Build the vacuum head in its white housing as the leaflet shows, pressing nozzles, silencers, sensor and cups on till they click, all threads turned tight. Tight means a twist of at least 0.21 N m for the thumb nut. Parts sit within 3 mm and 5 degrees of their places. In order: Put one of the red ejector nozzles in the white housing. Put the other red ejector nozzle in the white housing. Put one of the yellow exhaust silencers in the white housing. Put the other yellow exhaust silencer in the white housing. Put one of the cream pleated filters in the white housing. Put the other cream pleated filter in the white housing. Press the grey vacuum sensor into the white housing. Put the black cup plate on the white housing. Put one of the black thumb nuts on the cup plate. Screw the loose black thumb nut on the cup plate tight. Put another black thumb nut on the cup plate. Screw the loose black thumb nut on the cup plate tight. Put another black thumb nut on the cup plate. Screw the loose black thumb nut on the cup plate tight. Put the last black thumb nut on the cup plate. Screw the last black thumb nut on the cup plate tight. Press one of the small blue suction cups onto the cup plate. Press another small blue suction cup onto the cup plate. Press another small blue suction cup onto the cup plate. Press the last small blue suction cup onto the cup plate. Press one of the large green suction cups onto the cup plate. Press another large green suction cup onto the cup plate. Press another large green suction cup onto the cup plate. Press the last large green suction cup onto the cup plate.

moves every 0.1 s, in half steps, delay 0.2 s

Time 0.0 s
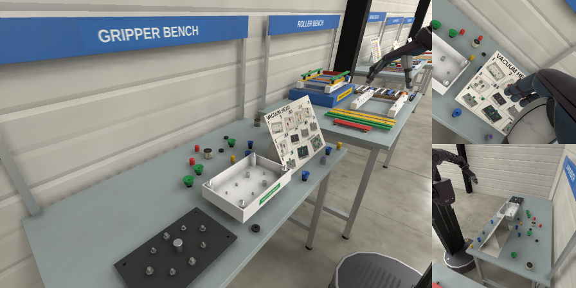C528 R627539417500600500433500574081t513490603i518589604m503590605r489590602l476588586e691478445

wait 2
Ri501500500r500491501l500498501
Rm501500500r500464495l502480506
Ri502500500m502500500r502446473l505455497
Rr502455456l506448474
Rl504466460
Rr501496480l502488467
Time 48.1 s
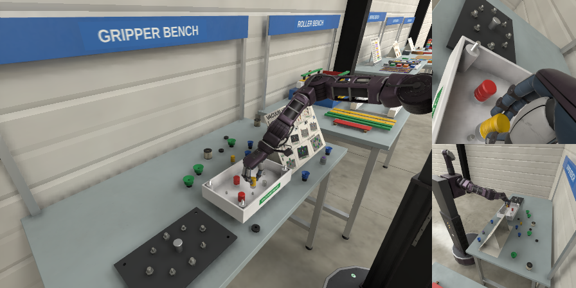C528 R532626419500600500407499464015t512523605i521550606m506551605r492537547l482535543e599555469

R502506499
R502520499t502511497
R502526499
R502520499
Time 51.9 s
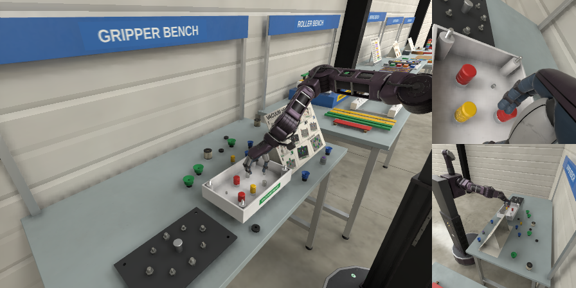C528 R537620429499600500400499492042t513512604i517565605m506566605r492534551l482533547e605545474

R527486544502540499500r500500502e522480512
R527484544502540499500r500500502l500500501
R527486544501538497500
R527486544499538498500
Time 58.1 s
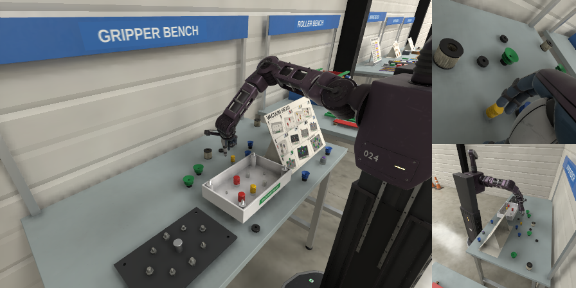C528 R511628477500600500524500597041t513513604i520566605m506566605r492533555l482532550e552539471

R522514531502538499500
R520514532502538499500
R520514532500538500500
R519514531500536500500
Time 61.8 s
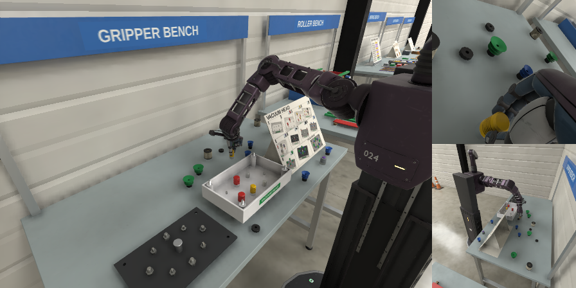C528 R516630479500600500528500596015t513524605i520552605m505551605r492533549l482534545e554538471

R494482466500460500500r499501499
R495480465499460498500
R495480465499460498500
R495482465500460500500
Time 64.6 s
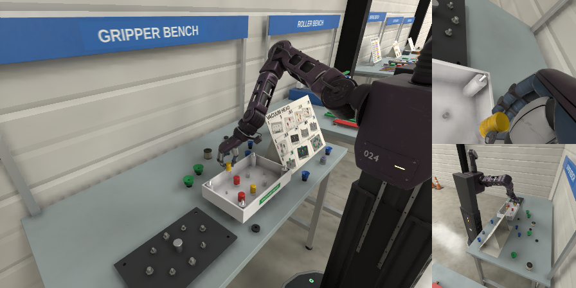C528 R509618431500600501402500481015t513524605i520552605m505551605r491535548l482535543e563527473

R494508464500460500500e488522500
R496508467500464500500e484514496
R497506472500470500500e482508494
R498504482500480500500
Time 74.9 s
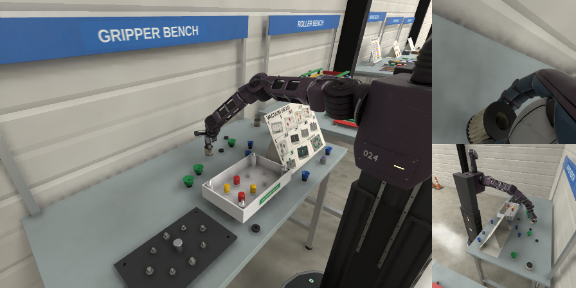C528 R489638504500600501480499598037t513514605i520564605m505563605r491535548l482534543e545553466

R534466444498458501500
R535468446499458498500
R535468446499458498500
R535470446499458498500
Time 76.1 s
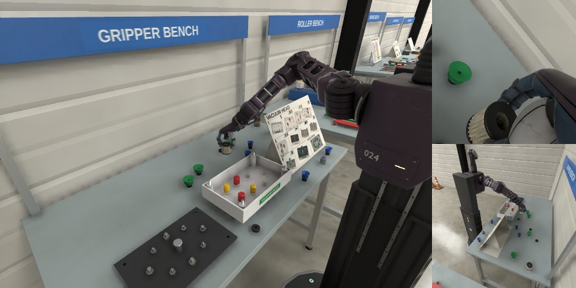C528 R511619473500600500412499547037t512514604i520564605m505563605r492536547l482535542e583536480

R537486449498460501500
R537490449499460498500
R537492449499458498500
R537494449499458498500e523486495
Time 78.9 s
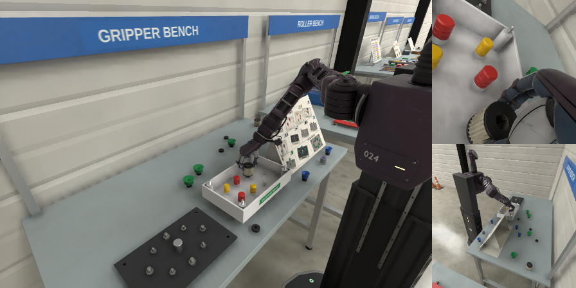C528 R531630447500600500404500471037t512514604i520564605m505563605r492536547l482535542e598544480

hold
hold
R499500498
hold
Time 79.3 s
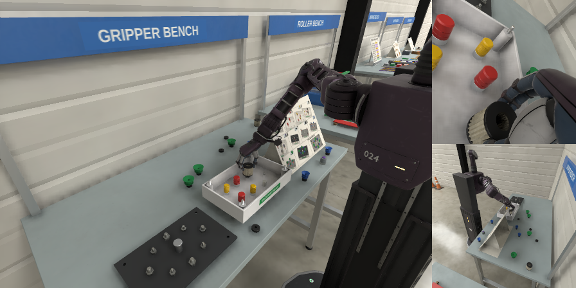C528 R531630447500600500404500471037t512514604i520564605m505563605r492536547l482535542e598544480

hold
R500510496
R500518496e501522502
R499518498e503528498
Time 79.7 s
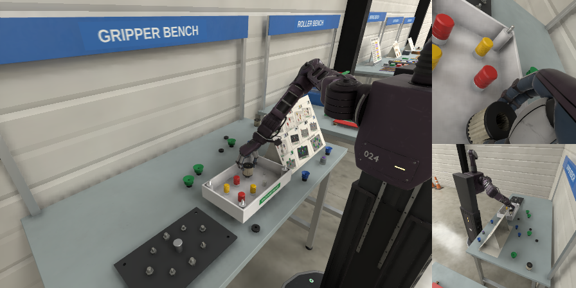C528 R531631447500600500404500471037t512514604i520564605m505563605r492536547l482535542e597544480

R499514498e504518500
R501510497e500510500
R500506496t503516497e497508499
Re503504501
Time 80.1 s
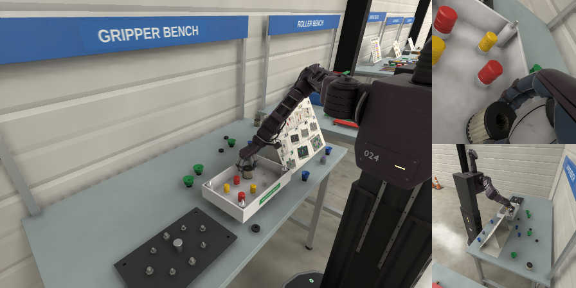C528 R531634447500600500404500471037t512514604i520564605m505563605r492536547l482535542e598548480

hold
hold
Rt501512498i499494500m500495499
Rt500504500i500498500m500498500
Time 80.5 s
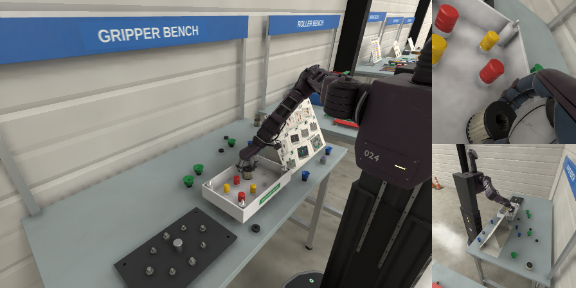C528 R531635447500600500404500471037t513514605i520564605m505563605r492536547l482535542e599550480

R501498497t500499500i500501500m500501500
R499494498t500497500i500503500m500503500
R497474499t500495500i500505500m500505500
R496450505500504500500t500487500i500513500m500514500r500500503l500499503
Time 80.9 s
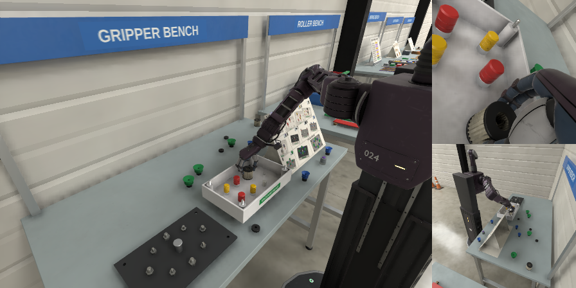C528 R531634447500600500404500471040t513512605i520565605m505564605r492536547l482535542e599549480

R489432523500518500500t500490500i500510500m500511500r500499503
R479428543500530500500r500498506l501498505
R473436556500536500500r500500503l500499502
R471450560500538500500r500500503l501498503
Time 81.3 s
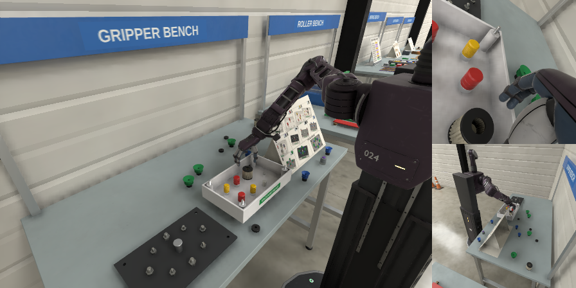C528 R528622452500600500402500482063t513502605i520577605m505577605r492535550l482534546e600538479

R469466564502540499500r500500502
R468478562502540499500l501499502
R469488564501540502500r500500502l500500501e495520503
R467494565501540502500e489526505
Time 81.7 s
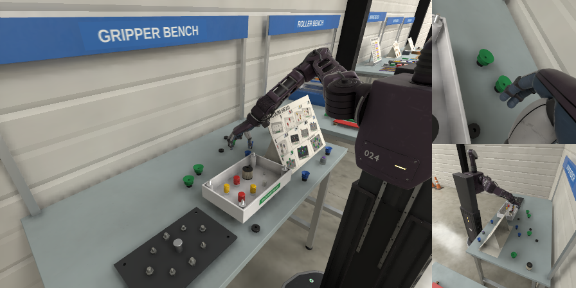C528 R523614464500600500400500507064t513501605i520577605m505577605r492534554l482532548e601534479

R469498564503540501500r500500501l500501501e484524505
R469498564502540499500e480520505
R470498565500540500500
R471498567501540502500
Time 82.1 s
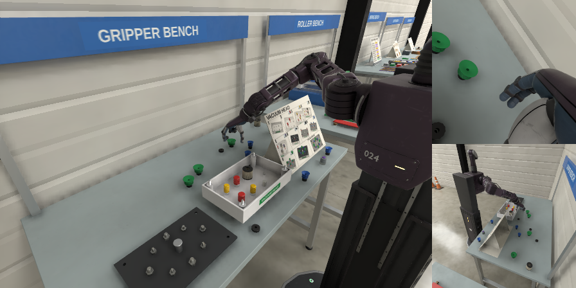C528 R517613478500600500406500535064t513501605i520577605m505577605r492534555l482532549e598537480

R475500567503538501500
R479502565503538501500
R483508564502540499500
R485514563502540499500e461522501
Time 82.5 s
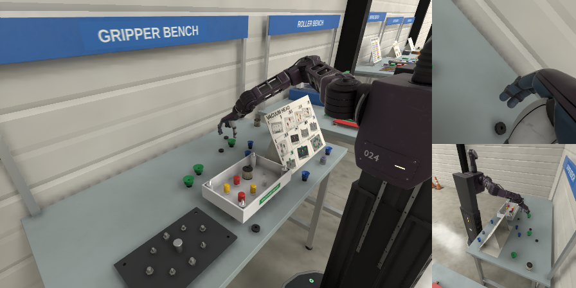C528 R511613492500600500420500560064t513501605i520577605m505577605r492534555l482533550e593540480

R485522563503538501500e458526500
R483528564503538501500e452528499
R486534565502540499500
R485536563500540500500
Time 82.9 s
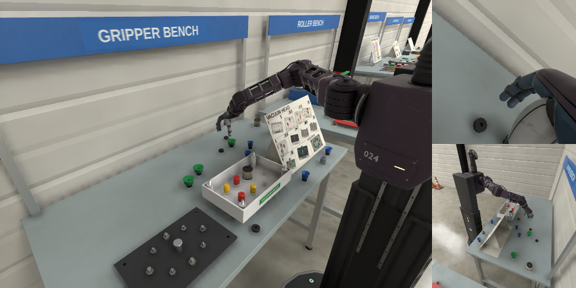C528 R508617506500600500440500580064t513501605i520577605m505577605r492534555l482533550e585544480

R485538563501540502500
R485536560503538501500
R489530551502532499500
R491520538502524499500
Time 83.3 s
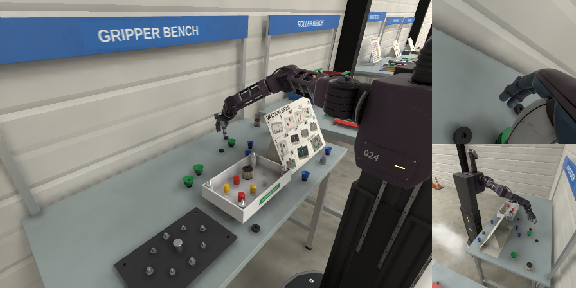C528 R505626521500600499468501595064t513501605i520577605m505577605r492534555l482533550e569549478

R495508522503514501500
R497500507
hold
hold
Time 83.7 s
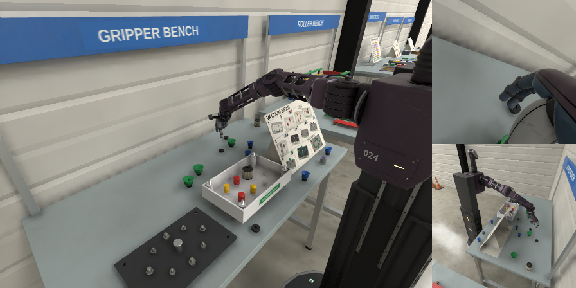C528 R503629527500600499479500598064t513501605i520577605m505577605r492534555l482533550e561551475

hold
hold
R501498495
hold
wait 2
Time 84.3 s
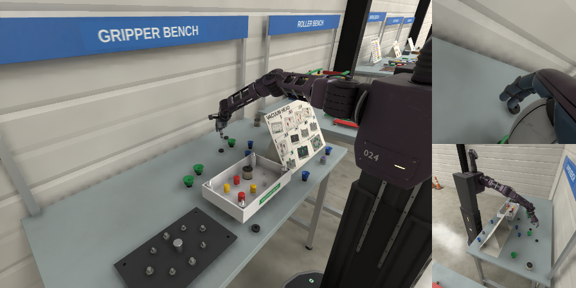C528 R503629527500600500479500598064t513501605i520577605m505577605r492534555l482533550e560551475

B498498498
B491491492
R503498498 B482481483
B473472475
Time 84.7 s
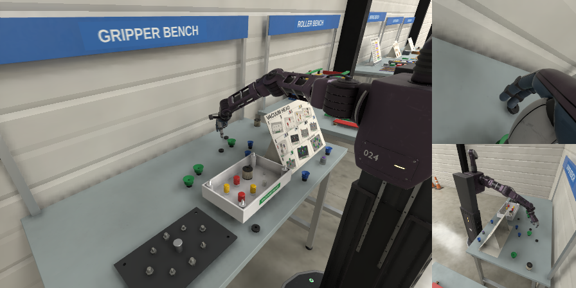C528 R504629528500600500480500598064t513501605i520577605m505577605r492534555l482533550e561551475

B465466468
R504500502500500500500 B459460463
R503496498 B457457460
B457457460
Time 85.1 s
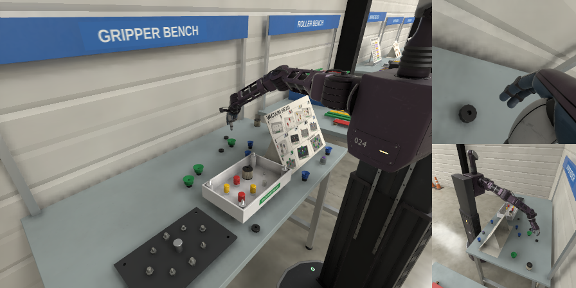C528 R521629556500600500488500599064t513501605i520577605m505577605r492534555l482533550e572551495

B458459462
B462463466
B468469471
B477477478
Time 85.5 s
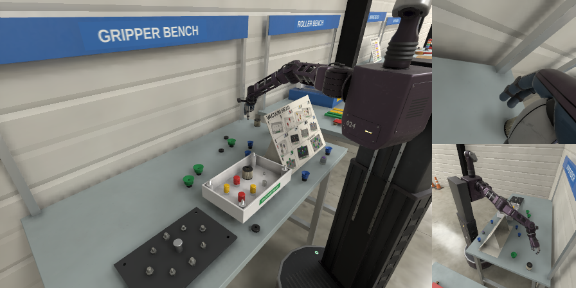C528 R551629592500600500500500600064t513501605i520577605m505577605r492534555l482533550e593551526

B487486487
hold
hold
hold
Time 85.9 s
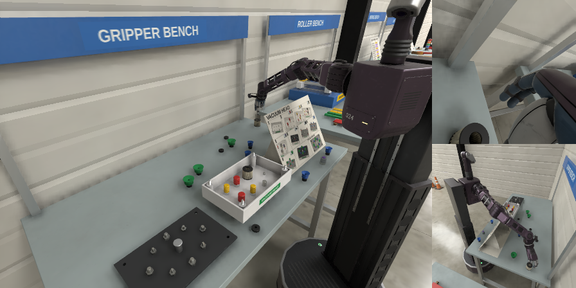C528 R566629609500600500505500600064t513501605i520577605m505577605r492534555l482533550e608551542

hold
hold
hold
hold
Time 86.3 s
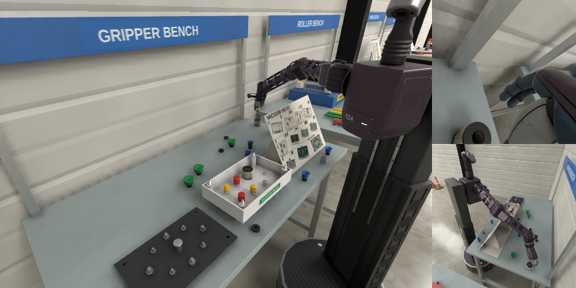C528 R566629608500600500505500600064t513501605i520577605m505577605r492534555l482533550e607551542

hold
hold
hold
R504510496
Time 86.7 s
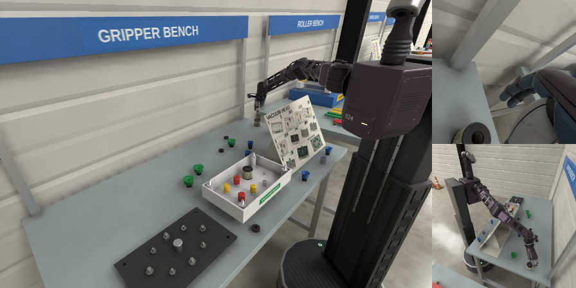C528 R565629607500600500505500600064t513501605i520577605m505577605r492534555l482533550e607551542

R507520496
R507524496500502500500
R510522496e473500496
R507512496
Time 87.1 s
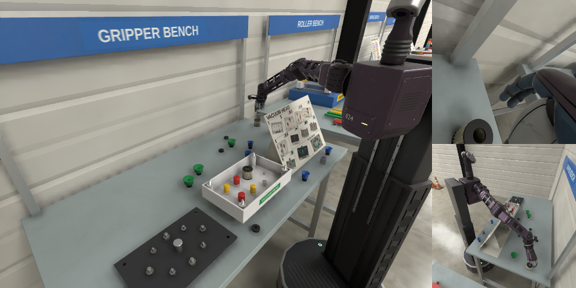C528 R566632607500600500505500600064t513501605i520577605m505577605r492534555l482533550e606552542

hold
hold
hold
hold
R500518494t500505500i500495500m500495500
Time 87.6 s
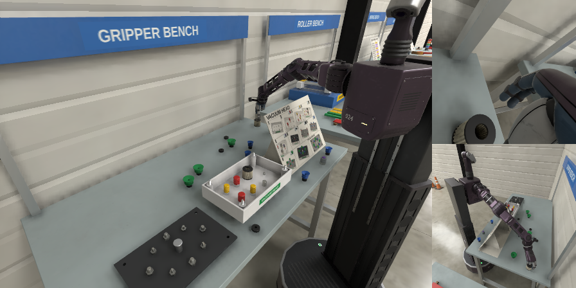C528 R568635607500600500506500600064t513501605i520577605m505577605r492534555l482533550e603551541

R500538494
R498544496i500495500m500495500
R500542494t500504500i500495500m500495500
R500528494t500504500i500495500m500495500
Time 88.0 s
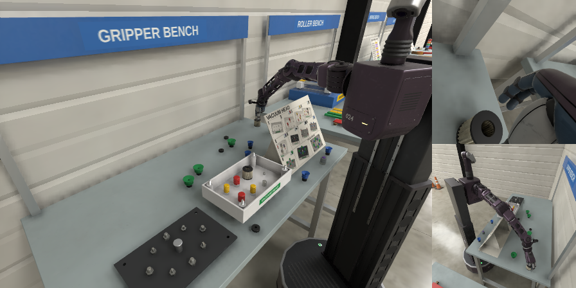C528 R568640607500600500506500600056t513505605i520573605m505573605r492534555l482533550e597552540

R501516496t500504500i500495500m500495500
Rt500504500i500495500m500495500
Rt500504500i500495500m500495500
Rt500504500i500495500m500495500
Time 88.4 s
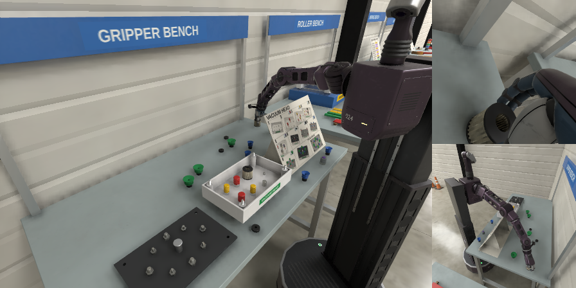C528 R567646608500600500506500600046t513509605i520567605m505567605r492534555l482533550e588558536

Rt500504500i500495500m500495500
Rt500501500i500499500m500499500
Rt500507499i500498499m500498499
Rt500513498i499496499m500495498r500500497l500500498
Rt501516498i499493499m500493498l501500498
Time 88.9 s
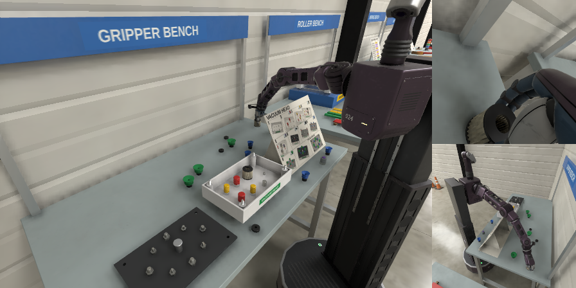C528 R567646608500600500506500600040t513510605i520563605m505563606r492534555l482533550e588559536

hold
Rt501516498i499491499m500491498r500500498l501500498
R503496494r500500498
Rr500500498l500500498
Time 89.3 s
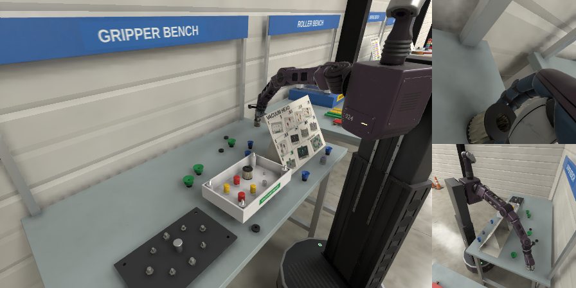C528 R567646608500600500506500600038t513513605i520563605m505563605r492534552l483533548e588559536

R503494494t501516497r500500498l500500498
hold
R501496493r500500498l500500498
hold
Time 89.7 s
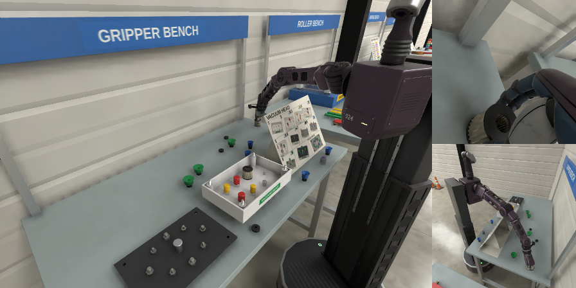C528 R568646607500600500506500600037t513512605i520562605m506562605r492534550l482533545e588558536

hold
R497476489500498500500r500501499l500501499
R492458482500494500500
R484450462499486501500
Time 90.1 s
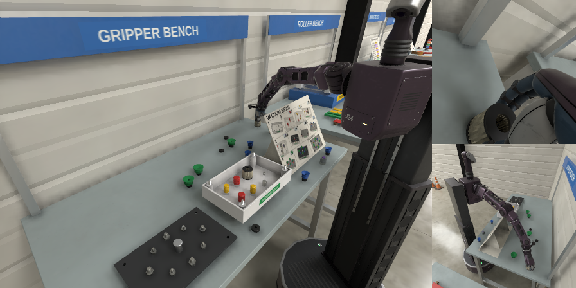C528 R568645607500600500506500600037t513512605i520562605m506562605r492534549l482533544e589558537

R467446441499474501500
R450444428501464501500r499501499l500501500
R443452424503460500500
R443462421500458500500
